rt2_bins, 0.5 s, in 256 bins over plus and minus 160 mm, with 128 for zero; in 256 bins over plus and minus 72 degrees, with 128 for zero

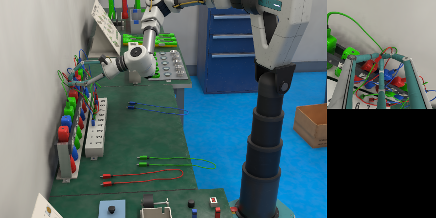R 677 -398 216, 83 -45 -34, -41 -89 17, 6, tips 0 -15 199, 6 3 198, -6 4 198. Base. Camera 1041 1111 863, -41 -79 -45, -89 46 0

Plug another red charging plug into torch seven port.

0 126 128 119 128 129 128 240 128 131 126 126 126 127 130 126 126 128 128 128
